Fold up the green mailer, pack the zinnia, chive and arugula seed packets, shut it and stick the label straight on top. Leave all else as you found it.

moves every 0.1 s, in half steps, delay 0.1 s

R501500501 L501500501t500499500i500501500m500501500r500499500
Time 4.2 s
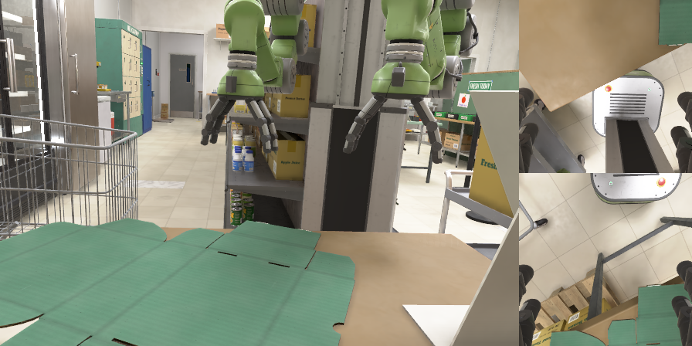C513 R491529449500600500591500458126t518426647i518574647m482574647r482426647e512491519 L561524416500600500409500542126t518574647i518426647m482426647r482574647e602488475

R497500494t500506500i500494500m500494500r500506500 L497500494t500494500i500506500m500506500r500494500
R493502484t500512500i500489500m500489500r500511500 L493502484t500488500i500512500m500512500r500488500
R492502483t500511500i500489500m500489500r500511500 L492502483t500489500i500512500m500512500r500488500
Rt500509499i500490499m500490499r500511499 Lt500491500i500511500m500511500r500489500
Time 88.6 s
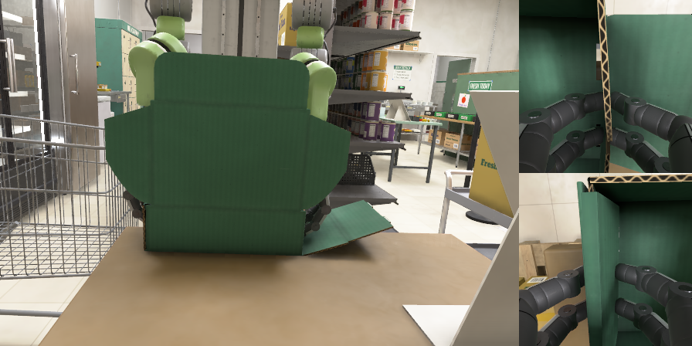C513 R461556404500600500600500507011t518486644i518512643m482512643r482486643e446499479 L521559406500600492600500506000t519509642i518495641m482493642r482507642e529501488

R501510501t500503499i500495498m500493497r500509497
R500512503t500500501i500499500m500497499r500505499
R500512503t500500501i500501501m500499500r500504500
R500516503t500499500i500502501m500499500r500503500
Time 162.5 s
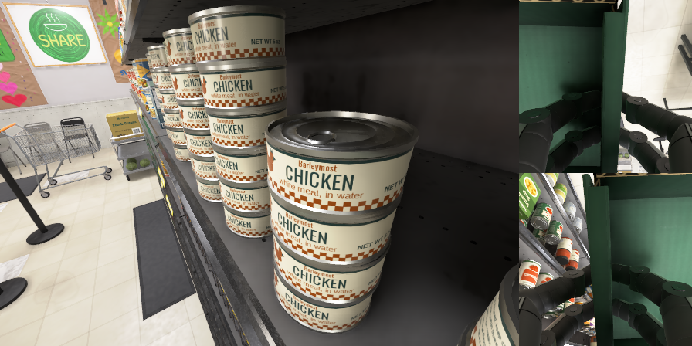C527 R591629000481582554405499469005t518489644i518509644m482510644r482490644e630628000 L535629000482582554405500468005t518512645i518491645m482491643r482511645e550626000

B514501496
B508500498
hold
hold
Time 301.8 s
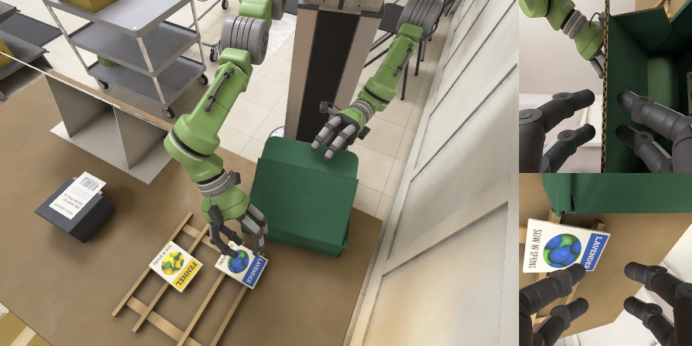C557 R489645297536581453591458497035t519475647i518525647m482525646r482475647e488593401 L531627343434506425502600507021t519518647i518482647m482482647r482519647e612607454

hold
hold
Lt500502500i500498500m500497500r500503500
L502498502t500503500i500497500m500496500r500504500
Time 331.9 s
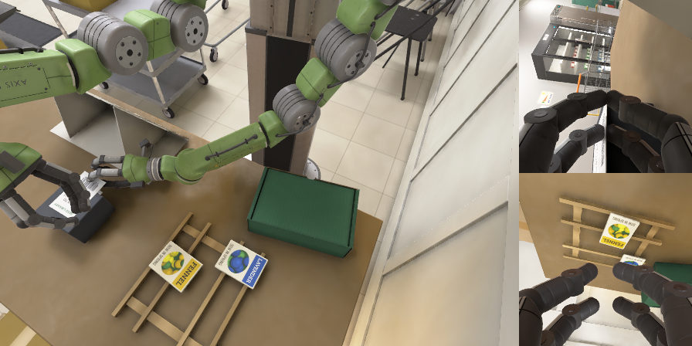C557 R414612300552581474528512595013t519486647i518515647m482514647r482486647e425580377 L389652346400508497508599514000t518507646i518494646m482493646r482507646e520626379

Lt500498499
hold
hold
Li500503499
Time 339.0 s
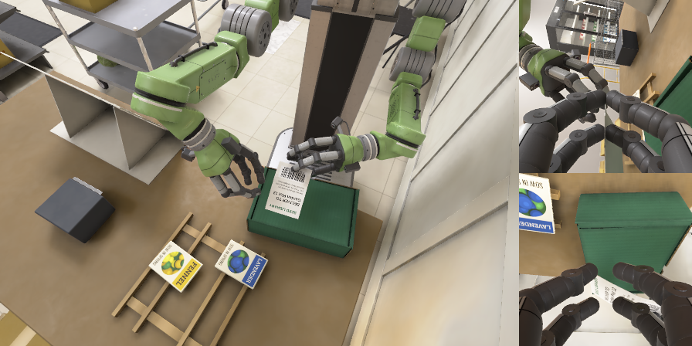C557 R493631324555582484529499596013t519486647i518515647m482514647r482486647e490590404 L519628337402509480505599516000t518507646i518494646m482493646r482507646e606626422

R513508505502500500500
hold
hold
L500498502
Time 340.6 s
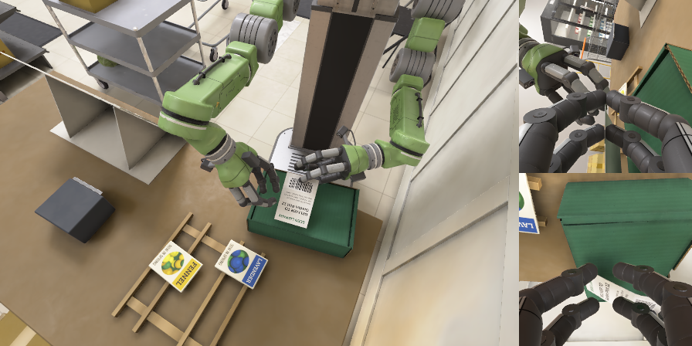C557 R502638322555582485529498596013t519486647i518515647m482514647r482486647e494595404 L522638338403514480508596527000t518507646i518494646m482493646r482507646e607627423

R534510493 L502514509522500493500
R532504493 L502510502520500492500
R535506492 L500508500520500492500
R540510489 L501508504527500492500
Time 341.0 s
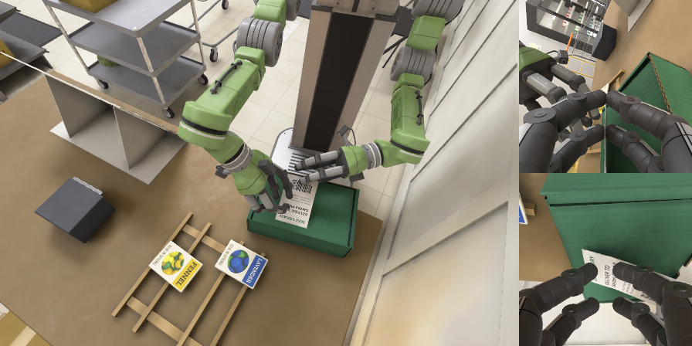C557 R508640320555582485529498596013t519486647i518515647m482514647r482486647e497596403 L522640339404521482513591540000t518507646i518494646m482493646r482507646e607626423

R544514487 L503508507533500489500
R537518492 L503506505536500488500
R526522496 L502502500533500489500
R515526499 L500502500522500493500
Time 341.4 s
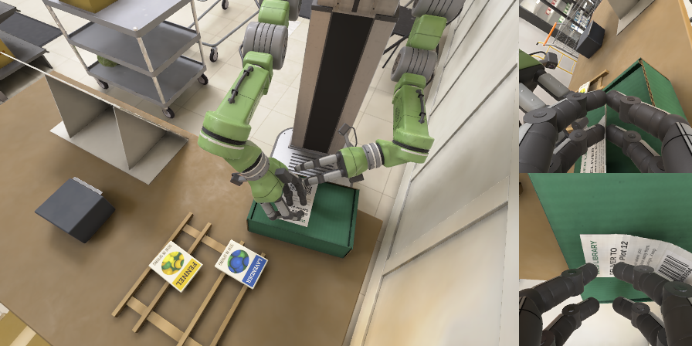C557 R517644318555582485529498596013t519486647i518515647m482514647r482486647e500598402 L522643339406533489519576562000t518507646i518494646m482493646r482507646e605624419

R506524499
R502516500
hold
Rt500498501i500499500
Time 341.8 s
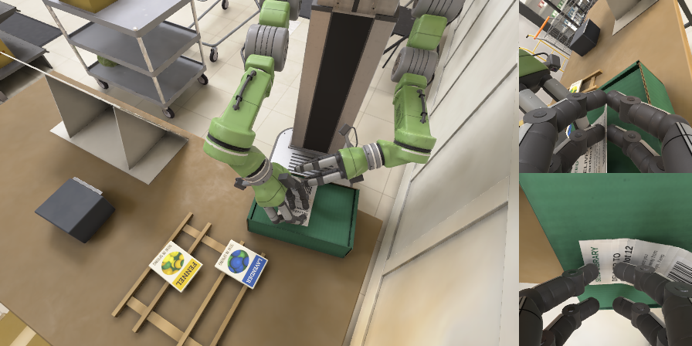C557 R517646317555582484529499596013t518487646i518515647m482514647r482486647e501599402 L522643339406534491520573565000t518507646i518494646m482493646r482507646e605624418

hold
Ri500498500
Rt500497501
hold
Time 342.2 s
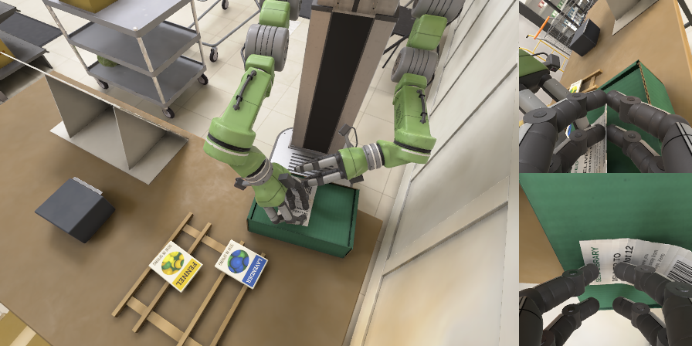C557 R517646317555582484529499596013t518487646i518516647m482514647r482486647e501599402 L522643339406534491520573565000t518507646i518494646m482494646r482507646e605624418

L498500500
Rt501497501
Rt501496502
Ri500497500
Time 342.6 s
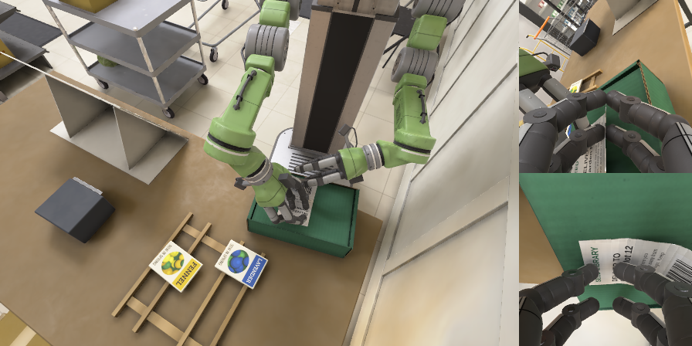C557 R517646317555582484529499596013t518487646i518515647m482514647r482486647e501599402 L522643339406534491520573565000t518507646i518494646m482493646r482507646e605624418

Ri500497499
Lt500499499i500502499m500502499r500498499
Rt501495502 Lt500505500i500496500m500496500r500504500
Ri500501500 Lt500511500i500489500m500489500r500511500
Rt501494502 Lt500512501i500487501m500487501r500513501
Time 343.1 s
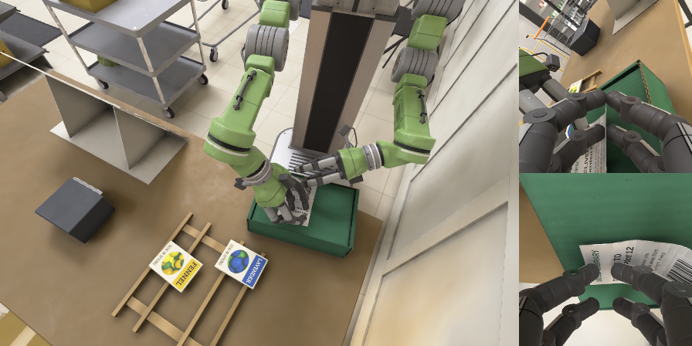C557 R517647317555582484529499596010t518487646i518513646m482514647r482486647e501599402 L522643339406534491520573565001t518509646i518492646m482492646r482508646e605624418

Lr500512501
Rt501493502 Lr500509500
Lr500507500
Rt501492503 Lm500499500r500506500
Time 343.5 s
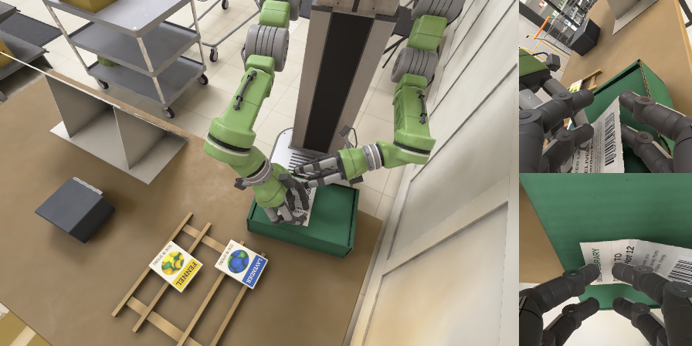C557 R517647317555582484529499596010t518488646i518514646m482514647r482486647e501599402 L522643339406534491520573565023t518520647i518481647m482481647r482519646e605624418

L501498504
Rt501491503
L501496504
hold
Rt501490504 L501494504r500503501
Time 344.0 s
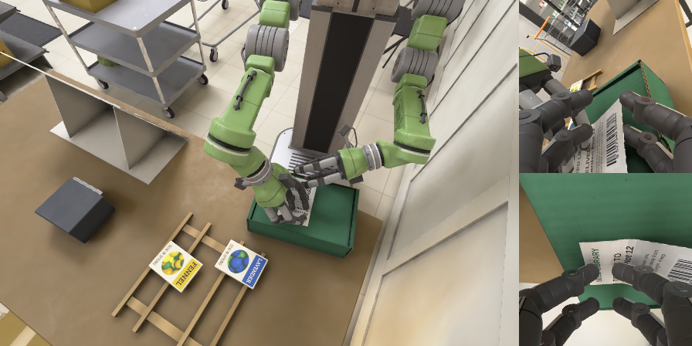C557 R517647317555582484529499596011t518487646i518514646m482514647r482486647e501599402 L522642339406534491520574565023t518520647i518480647m482480647r482521646e605624418

L501494504
L503494507r500502501
L502494511
Rt501489504 L503494513r500502501
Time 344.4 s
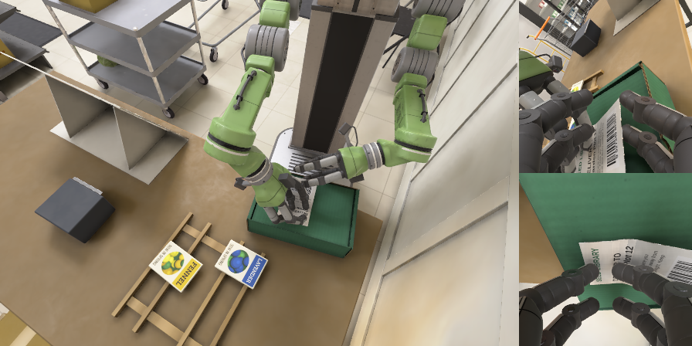C557 R517646317555582484529499596011t518487646i518514646m482514647r482486647e501599402 L522642339406534491520574565023t518520647i518480647m482480647r482521647e605623418

L505492513r500501500
L506494512r500498500
Rt501494502 L504498511r500497499
Rt501495501 L502498511
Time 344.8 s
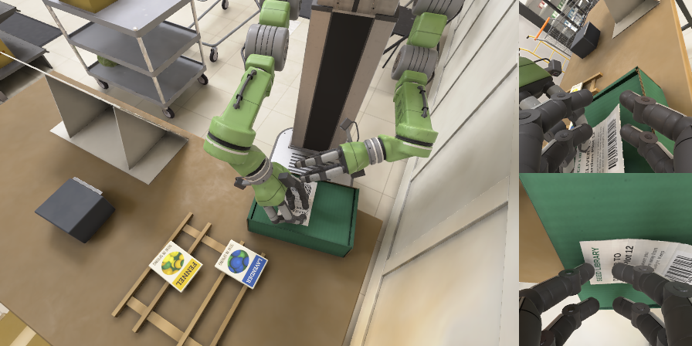C557 R517646317555582484529500596015t518483648i518514646m482514647r482486647e501599402 L523640342406534491520573565023t518520647i518480647m482480647r482522647e606623421

L504496511
Rt501496501 L504498509
hold
hold
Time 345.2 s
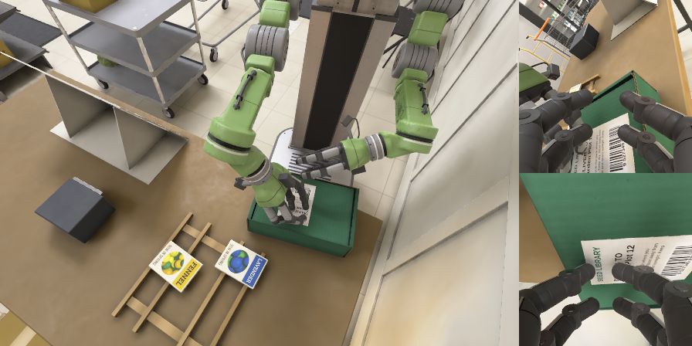C557 R517646317555582484529500596015t518484647i518514646m482514647r482486647e501599402 L524640344406534491520573565023t518520647i518480647m482480647r482520647e607623423

Rt502496502
Rt502497501
L502494511
Rt501497501 L506484526
R503502507503500507500t501496501i500502500m500501500r500499500 L516474537497494495500t500501500i500498500m500499500r500501500
R504486511506500518500 L525468536491486486500
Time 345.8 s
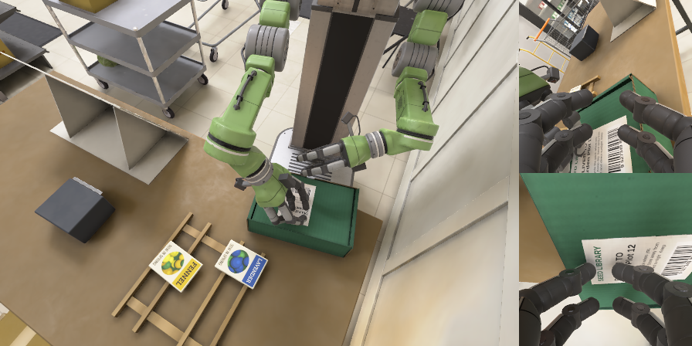C557 R517646317555582484529500596014t519484647i518514646m482514647r482486647e501599402 L525638347407534490520573565023t518520647i518480647m482480647r482520647e608623428

R504478511508500528500t501496501i500502500m500502500r500498500 L532466530486480478500t500502500i500498500m500498500r500502500
R504478509509500533500t499500500 L535468525483476476500
R506488510508502535500i500502500m500502500r500498500 L535474516483476476500t500502500i500498500m500497500r500502500
R504494509507502532500t499502499r500498500 L534478506483476476500m500498500
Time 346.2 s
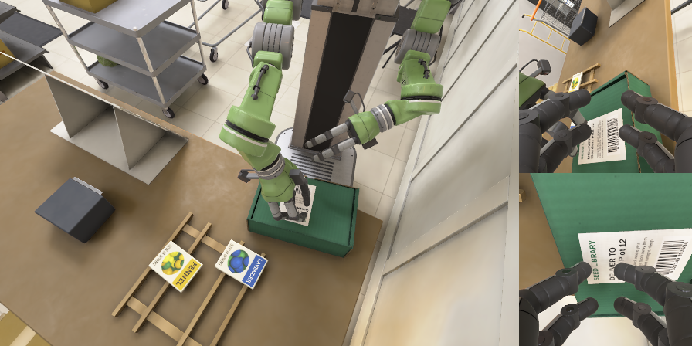C557 R518644318540591488529500596020t519480648i518516646m482516647r482484647e505597402 L530633352414545475522576561027t518522647i518478647m482478647r482522647e612621437

R505502507507500532500t500501499i500502500m500502500r500498500 L533482499483476476500t500502500i500497500m500498500r500502500
R505506507509500533500r500498500 L533486499483476476500r500502500
R505508507508500535500t500499500i500502501m500502500r500498500 L535486498483476476500t500503500i500498500m500498500r500503500
R504514509507502534500i500502500m500502500 L538486496483476476500r500502500
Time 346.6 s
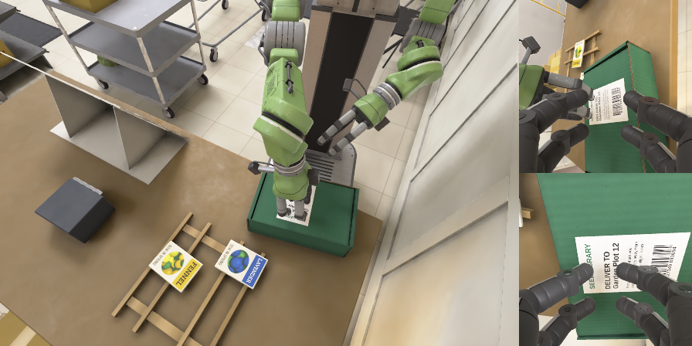C557 R518644320514599494530502595020t519482647i518518646m482518647r482482647e513595400 L539629351431556453526579555032t518524647i518476647m482476647r482524647e618617446

R504518509504502526500t500499500 L540488495483476476500t500503500i500498500m500497500r500502500
R501522504501500513500e511502498 L541490493483474476500e520506501
R500522502e502498500 L543494491483474476500t500502500i500497500m500497500r500502500e517512496
R498520502 L543496489483474474500r500502500
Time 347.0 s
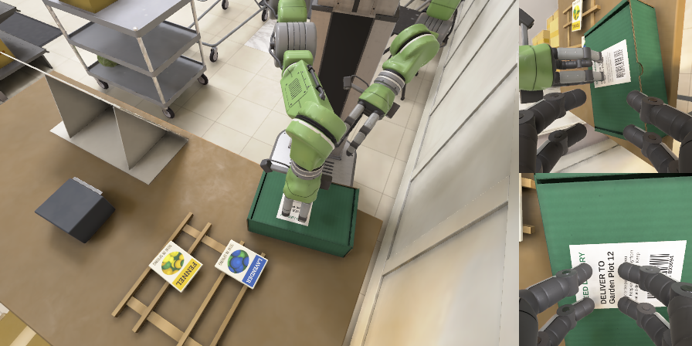C557 R518649321499600496529504595023t519481647i518520646m482519647r482481647e516595400 L548626349451559436531580551037t518527647i518474647m482473647r482526647e623618447

R500512502500500500500 L535496492486480478500
L517498496
R499504504i500500501r500499500
R500490508
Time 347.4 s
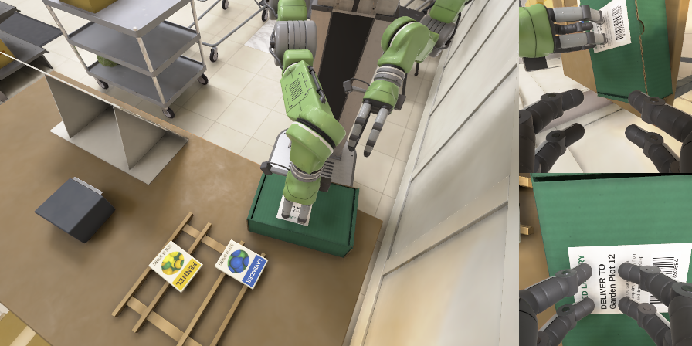C557 R518649321499600496529504595023t519481647i518520646m482520646r482481647e516595400 L554626348465559427534580548040t518528647i518472647m482472647r482528647e624617446

R505482524
R514484548
R516498555
R512510538
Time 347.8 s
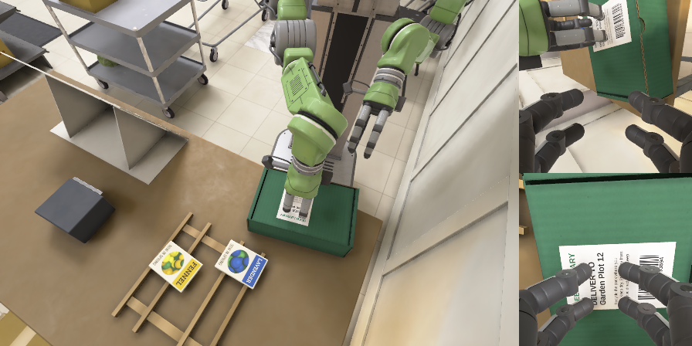C557 R520647327499600496530504595023t519481647i518520647m482520647r482480647e517598407 L554626347465559427534580549040t518528647i518472647m482472647r482528647e624618446

R505516515
R502520502
R500514500
R500510502i500499500
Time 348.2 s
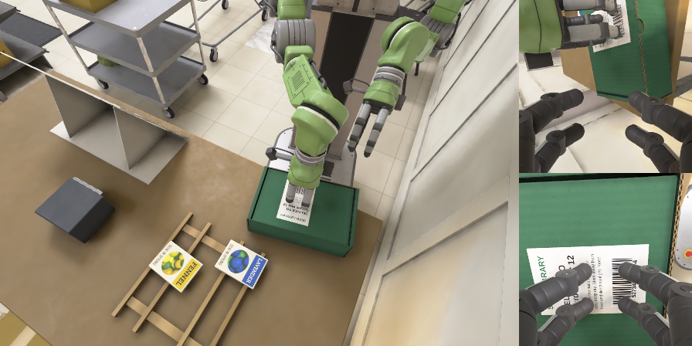C557 R521649330499600496529504595024t519481647i518521647m482520647r482480647e517599408 L554626348465559427535580549040t518528647i518472647m482472647r482528647e624618446

hold
hold
R500512502502500498500i500499500r500501500
R500514502504500499500
R500514502504500499500 L500500500
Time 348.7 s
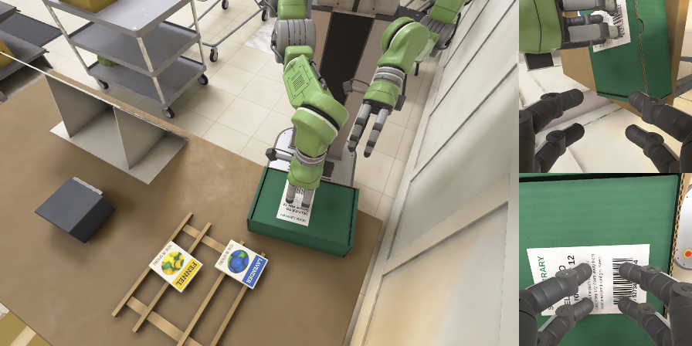C557 R521650330499600497530503596024t519481647i518520646m482520647r482480646e517598407 L554626348465559427535580549040t518528647i518472647m482472647r482528647e624618446

hold
Ri500498500
Rm500499500
hold
Rt500498500
R499510504t500498501r500500501
R499492504
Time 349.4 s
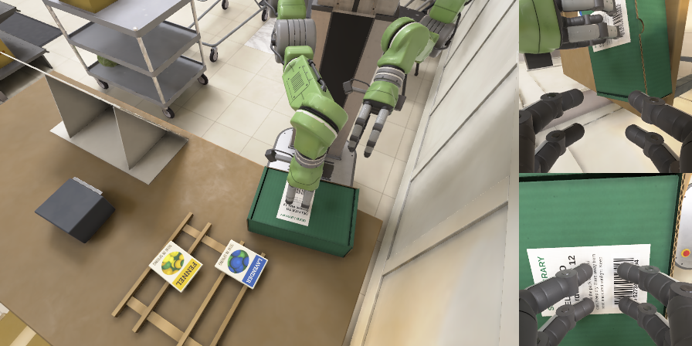C557 R521650330500600498530502596022t519481646i518519646m482520647r482481646e517598407 L554626348465559427535580549040t518528647i518472647m482472647r482528647e624618446

R499470504i500501500r500499501
R499452504
R496444509t500498499i500503500m500502500r500498499
R485444521i500503500m500503500
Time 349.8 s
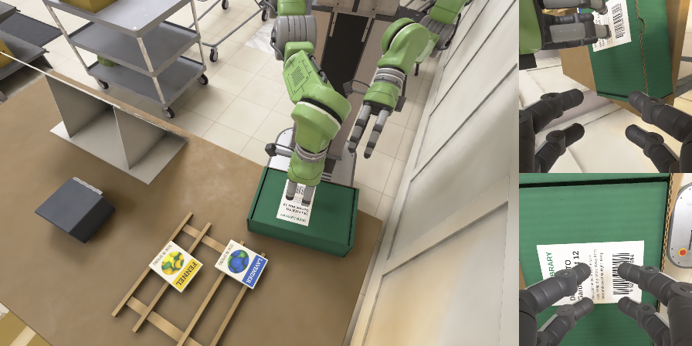C557 R520642331500600499529501596025t519479647i518520646m482520647r482480647e517594407 L554626347465559427534580549040t518528647i518472647m482472647r482528647e624618446

R474446531r500498500
R463448545t500496500i500505500m500505500r500495500e485488529
R453448555t500497500i500504500r500496500e483480539 Le500500500
R444446565t500493500i500508500m500508500r500492500
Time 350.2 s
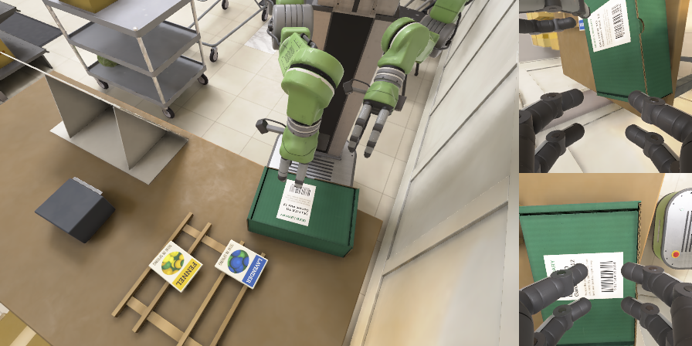C557 R513631339500600498529502596033t519475646i518524646m482524647r482476646e514591414 L554626347465559427535580549040t518528647i518472647m482472647r482528647e624617446

R442450567
R461470546
R485488519
hold
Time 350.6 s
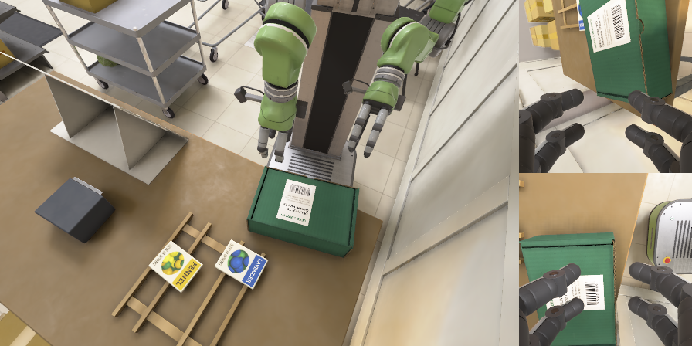C557 R505624348500600498529502596044t519470646i518530647m482530647r482470647e511587421 L554626348465559427535580548040t518528647i518472647m482472647r482528647e624617446

hold
hold
hold
R499500506
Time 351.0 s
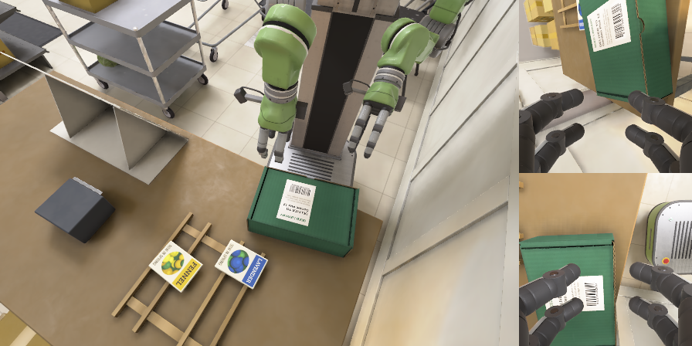C557 R505624348500600499529501596044t519470646i518530647m482530647r482470647e511587421 L554626347465559427535580549040t518528647i518472647m482472647r482528647e624617446

hold
hold
hold
hold
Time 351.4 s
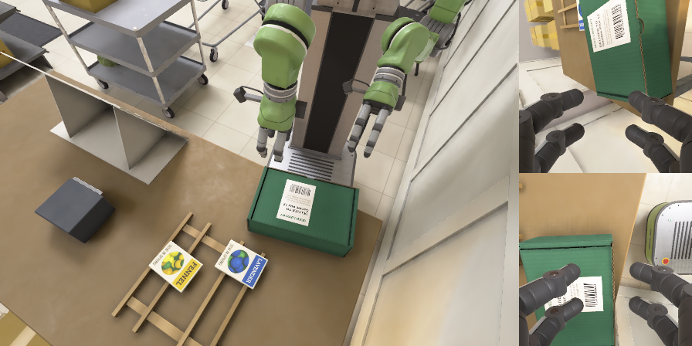C557 R505624348500600499529501596044t519470646i518530647m482530647r482470647e511587421 L554626347465559427535580549040t518528647i518472647m482472647r482528647e624617446

hold
hold
hold
hold
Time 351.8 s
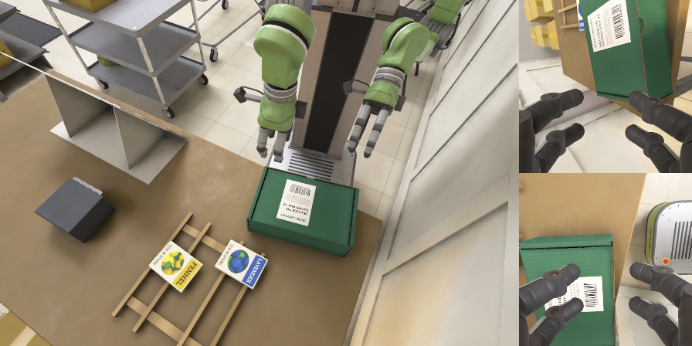C557 R505624348500600499529501596044t519470646i518530647m482530647r482470647e511587421 L554626347465559427535580549040t518528647i518472647m482472647r482528647e624617446

hold
hold
hold
hold
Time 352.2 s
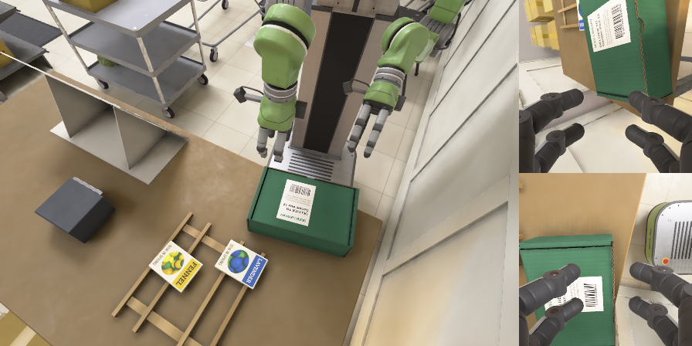C557 R505624348500600499529501596044t519470646i518530647m482530647r482470647e511587421 L554626347465559427535580549040t518528647i518472647m482472647r482528647e624617446

done
